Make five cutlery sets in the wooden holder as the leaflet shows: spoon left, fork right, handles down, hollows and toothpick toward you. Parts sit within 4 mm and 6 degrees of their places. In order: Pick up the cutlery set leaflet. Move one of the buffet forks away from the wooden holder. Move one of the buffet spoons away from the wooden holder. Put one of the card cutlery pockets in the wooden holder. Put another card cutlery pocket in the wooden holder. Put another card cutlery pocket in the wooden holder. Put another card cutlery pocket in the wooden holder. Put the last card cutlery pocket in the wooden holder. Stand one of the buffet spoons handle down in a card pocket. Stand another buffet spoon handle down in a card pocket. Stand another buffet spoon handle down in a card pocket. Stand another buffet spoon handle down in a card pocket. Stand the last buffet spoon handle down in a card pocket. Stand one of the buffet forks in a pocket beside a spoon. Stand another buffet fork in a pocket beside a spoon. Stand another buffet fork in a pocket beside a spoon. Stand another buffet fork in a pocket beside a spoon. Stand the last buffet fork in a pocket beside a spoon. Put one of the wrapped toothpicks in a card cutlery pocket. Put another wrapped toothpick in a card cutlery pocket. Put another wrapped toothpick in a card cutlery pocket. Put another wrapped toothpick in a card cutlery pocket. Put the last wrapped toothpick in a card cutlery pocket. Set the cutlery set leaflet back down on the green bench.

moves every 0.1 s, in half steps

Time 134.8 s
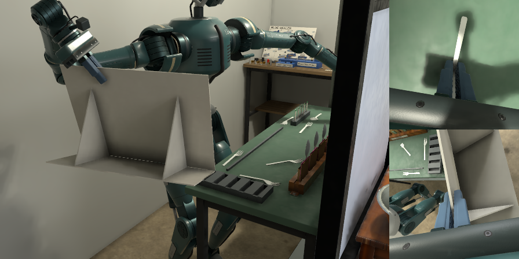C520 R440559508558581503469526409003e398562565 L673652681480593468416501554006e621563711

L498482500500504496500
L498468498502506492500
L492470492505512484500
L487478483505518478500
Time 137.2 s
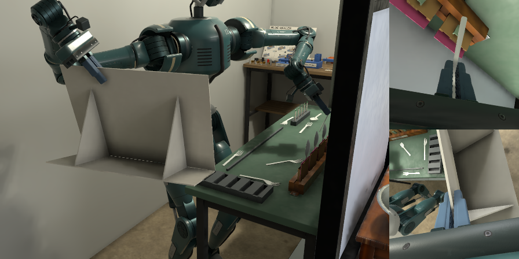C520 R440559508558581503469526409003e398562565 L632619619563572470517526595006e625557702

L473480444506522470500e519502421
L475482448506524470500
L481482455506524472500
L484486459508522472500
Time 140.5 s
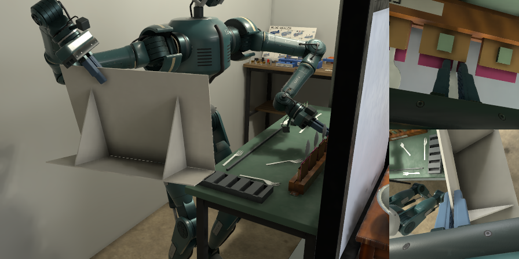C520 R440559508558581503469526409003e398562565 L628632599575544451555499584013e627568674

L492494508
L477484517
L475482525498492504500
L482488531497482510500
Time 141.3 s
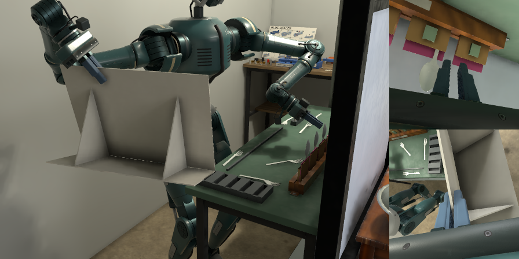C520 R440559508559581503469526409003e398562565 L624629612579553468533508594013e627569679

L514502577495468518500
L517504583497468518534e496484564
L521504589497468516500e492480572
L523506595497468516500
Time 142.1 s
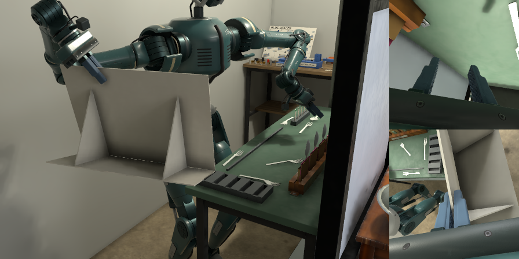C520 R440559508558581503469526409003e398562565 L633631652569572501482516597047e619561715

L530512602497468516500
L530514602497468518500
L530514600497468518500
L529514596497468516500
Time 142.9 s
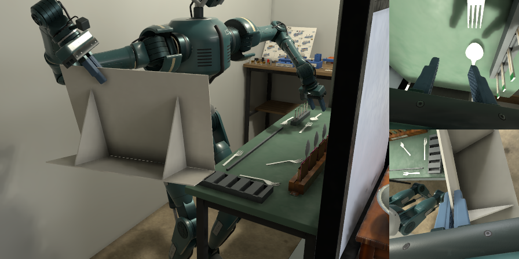C520 R440559508558581503469526409003e398562565 L646638692542588524436509576047e599554740

L519518557497468516500
L515516547497470516500
L512516533497474514500
L509516521497480510500
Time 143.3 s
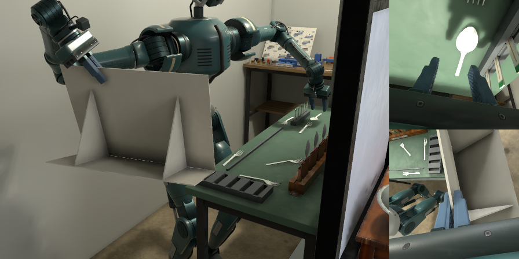C520 R440559508559581503469526409003e398562565 L649641702525592529420503560047e598554740

L505512512500488506500
hold
hold
L500502502500500500494
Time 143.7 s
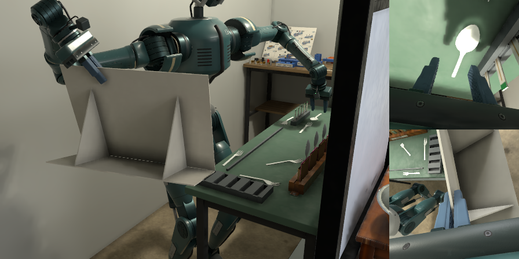C520 R440559508559581503469526409003e398562565 L650643704521593530417500555047e600554739

L502514506
L503528510
L505532510
L505532510
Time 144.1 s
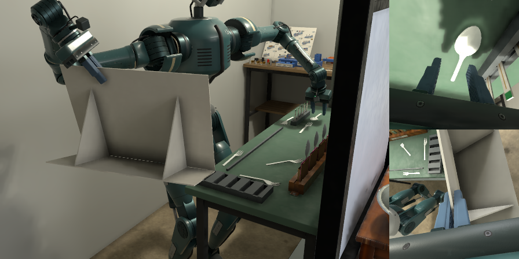C520 R440559508558581503469526409003e398562565 L650648706520593531417500555041e601554738

L506528508
L504522508
L502512504
hold
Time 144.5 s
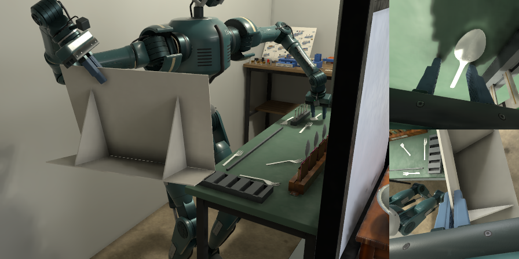C520 R441559508558581503469526409003e398562565 L651652707521593530417500555041e603555736

hold
L500500502500500500460
hold
hold
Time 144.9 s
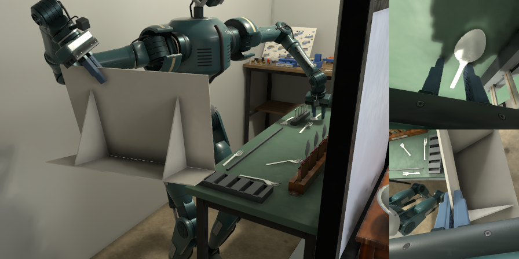C520 R440559508558581503469526409003e398562565 L651652707521593530417501555028e603555736

hold
hold
hold
hold
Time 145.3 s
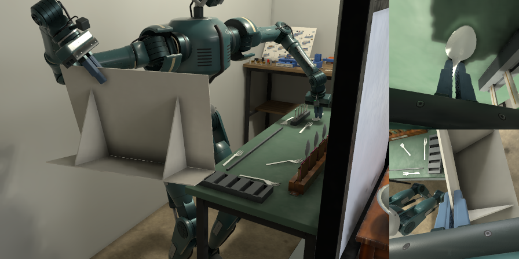C520 R440559508559581503469526409003e398562565 L651652707521593530417501555007e603555736

hold
hold
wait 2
L500484498498496500500
L498468494494490500500
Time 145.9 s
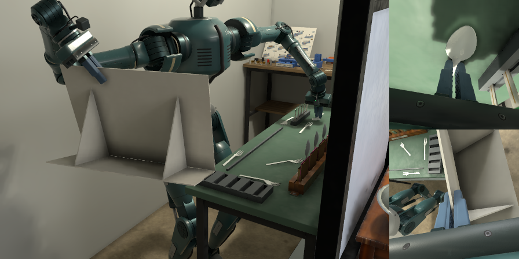C520 R441559508558581503469526409003e398562565 L651651707520593530416501554007e602555737

L495468486486482497500
L493476480480476495500
L492480467476472495500e481504517
L486480459476470497500e485506513
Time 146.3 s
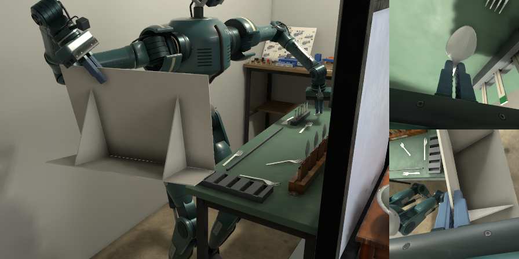C520 R440559508558581503469526409003e398562565 L650645702519596521408510539007e598554740

L483476451476470497500e486504507
L481474445476470495500e488504505
L479474439478470495500e494506504
L480474433478470495500
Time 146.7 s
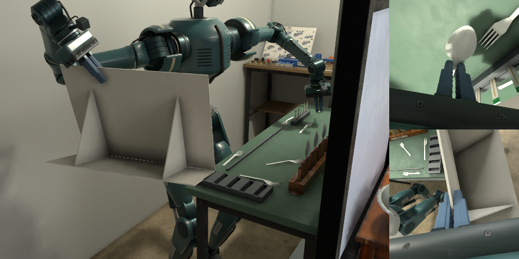C520 R440559508559581503469526409003e398562565 L646640691519598508403518515007e596555742

L478472427476472495500
L476470423476472495500
L477470421476470495500
L477470419476470497500
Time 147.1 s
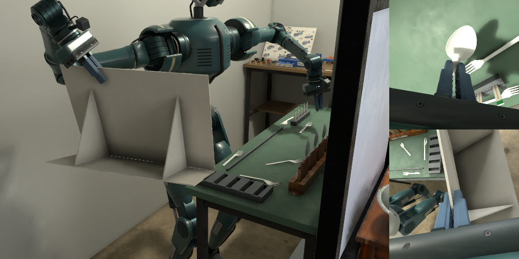C520 R440559508559581503469526409003e398562565 L640633674522597495403522489007e598556741

L477470417476472497500
L479470419476470495500
L479472419476470495500
L479472419476470495500
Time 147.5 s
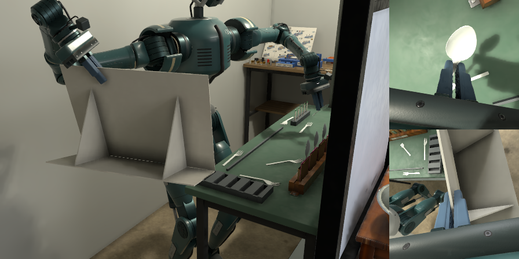C520 R440559508558581503469526409003e398562565 L635627656528595484409521465007e603556736

L483474421476470495500
L484476425476470495500
L486476429476472495500
L488478435476472497500
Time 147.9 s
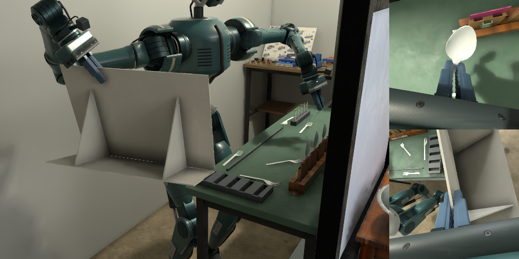C520 R440559508558581503469526409003e398562565 L632621640536590475420516442007e612556727

L491482439476470497500
L495484446476470495500e533494454
L501486456476472495500e526494459
L504490464478474495500
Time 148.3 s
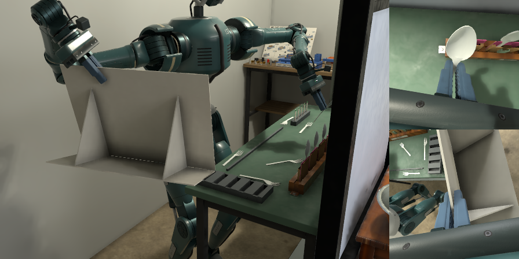C520 R441559508559581503469526409003e398561565 L631617628545583469435507424007e618555717

L506494472482478497500
L507496480486484497500
L507498490
L502500498498498500500
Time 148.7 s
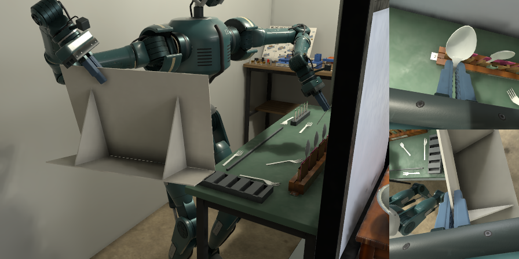C520 R440559508558581503469526409003e398562565 L632616623551579466445500417007e620555713

hold
hold
hold
L506498498494500492500
L510494495489498483500
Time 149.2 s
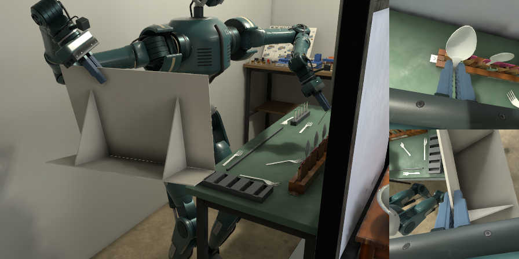C520 R440559508558581503469526409003e398562565 L633616623554576464445500416007e620555713

L512492493483498477500
L515490491482500471500
L517490491480500469500
L517490489480500469500
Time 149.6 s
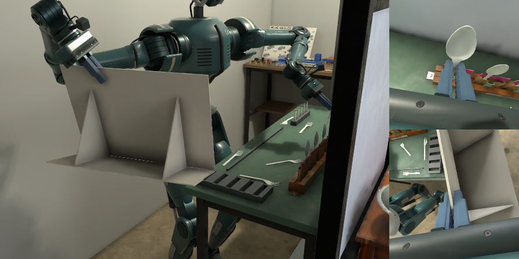C520 R440559508559581503469526409003e398562565 L636614621569557455446500416007e620558713

L517492489482500471500
L519494489485500477500
L519500489491500487500
L519506489e507498486
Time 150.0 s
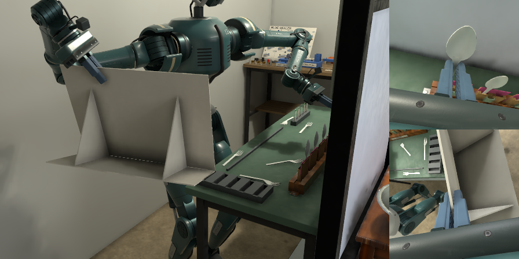C520 R440559508559581503469526409003e398562565 L640613619576543451446500416007e621560711

L513514491
L506522496
L500536500
L498546502
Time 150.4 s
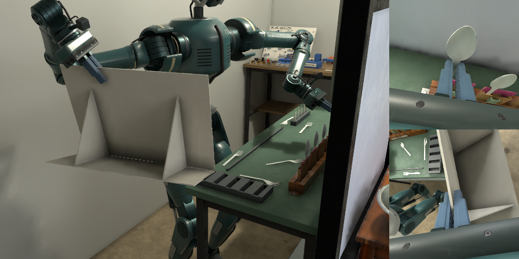C520 R440559508559581503469526409003e398562565 L641619618576543451446500416007e622561708

L498554502
L498556502
L498548502
L498536500e505510480
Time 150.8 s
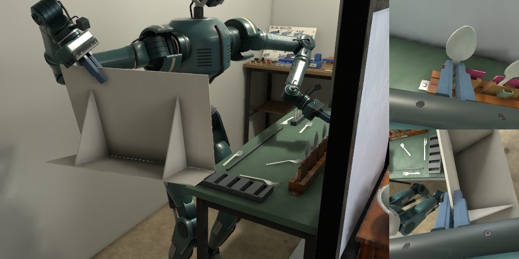C520 R441559508559581503469526409003e398562565 L641630618576543451446500416007e623566703

L500520500
L500506500
hold
hold
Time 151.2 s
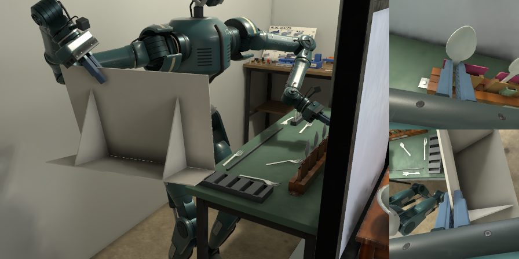C520 R440559508559581503469526409003e398562565 L641632618576543451446500416007e624566702

hold
hold
L500500500500500500510
L500500500500500500507
hold
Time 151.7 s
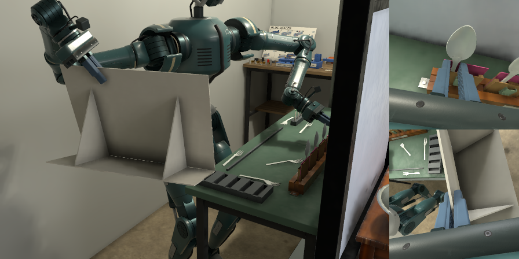C520 R440559508558581503469526409003e398562565 L641632618576543451446500416013e624566702

hold
L498498504
L483490511
L471482518500498504500
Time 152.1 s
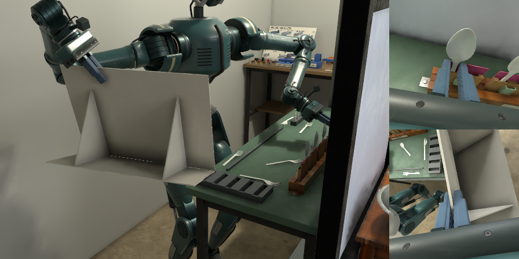C520 R441559508558581503469526409003e398562565 L639631619576543451446500416014e624566703

L469484512503494514500
L470490502504490526500
L470494492506486532500
L467498484508486535500
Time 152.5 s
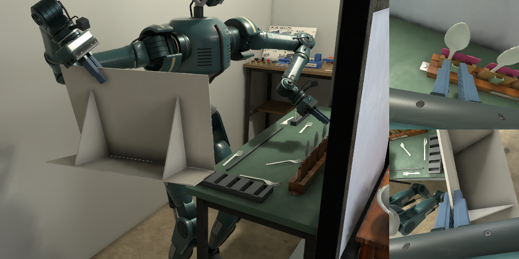C520 R440559508558581503469526409003e398562565 L632629620570557458452494412014e624564703

L463500476506486534500
L460502472506486534500e515488451
L456502467506486534500
L454504463508486535519
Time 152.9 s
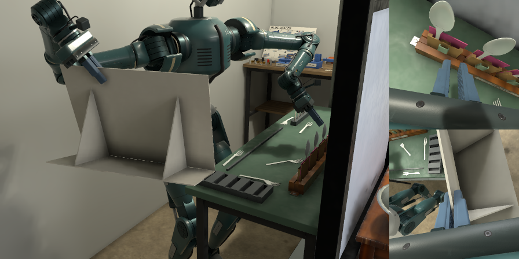C520 R440559508558581503469526409003e398562565 L624629614557575467464487408014e626562694

L454506459508484537500
L452508457506484536500
L451510455506486534500
L451512455506486534500e501500440
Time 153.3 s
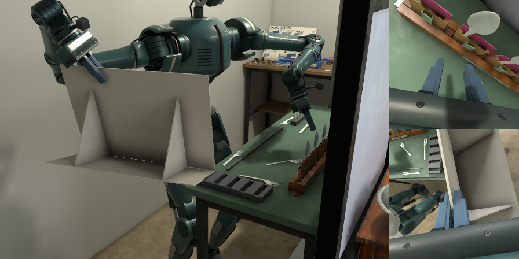C520 R440559508558581503469526409003e398562565 L613630605538589477479484404033e628563681

L451512453506486536500
L453512453506486536500
L453514453506486534500
L454516455506486534500
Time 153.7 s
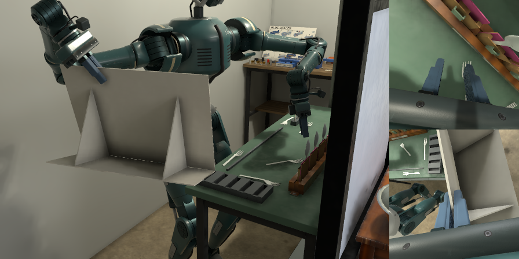C520 R440559508558581503469526409003e398562565 L603633594515598484493485401033e627565669

L458516458506486534500
L460516462506486536500
L464518466506486534500
L468520470506486534500
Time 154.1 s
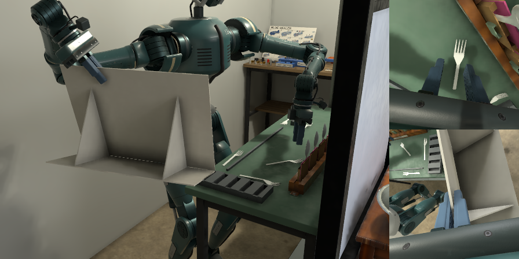C520 R440559508558581503469526409003e398562565 L594637586490599490508491401033e624570661

L473518474506486534500
L479518481504486532500
L485518487503490524500e494516494
L488516493503494516500
